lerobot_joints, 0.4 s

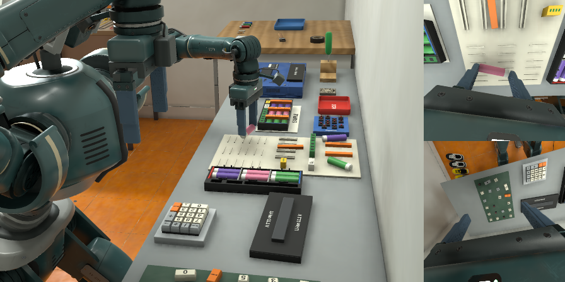R joints 160 52 -117 102 -44 112 -131, 319 -264 327, 0 0 -100, 0 100 0, 110. L joints 116 83 -107 119 -83 96 23, 358 371 67, 1 0 -100, -24 -97 0, 64. Torso joints 264. Base. Camera 564 -907 577, -21 89 -39, 98 22 -4
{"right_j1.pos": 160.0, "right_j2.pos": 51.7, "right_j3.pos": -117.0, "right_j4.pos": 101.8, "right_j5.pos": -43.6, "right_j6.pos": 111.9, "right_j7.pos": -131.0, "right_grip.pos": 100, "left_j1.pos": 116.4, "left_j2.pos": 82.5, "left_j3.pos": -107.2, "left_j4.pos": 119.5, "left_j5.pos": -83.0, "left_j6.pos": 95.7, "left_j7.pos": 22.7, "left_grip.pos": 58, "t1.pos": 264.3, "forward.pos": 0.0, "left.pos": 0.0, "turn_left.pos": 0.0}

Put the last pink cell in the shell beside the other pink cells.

{"right_j1.pos": 160.0, "right_j2.pos": 51.7, "right_j3.pos": -117.0, "right_j4.pos": 101.7, "right_j5.pos": -43.6, "right_j6.pos": 111.9, "right_j7.pos": -131.0, "right_grip.pos": 100, "left_j1.pos": 116.8, "left_j2.pos": 66.3, "left_j3.pos": -109.4, "left_j4.pos": 121.1, "left_j5.pos": -78.5, "left_j6.pos": 88.5, "left_j7.pos": 6.1, "left_grip.pos": 49, "t1.pos": 263.9, "forward.pos": -0.2, "left.pos": 0.2, "turn_left.pos": 0.0}
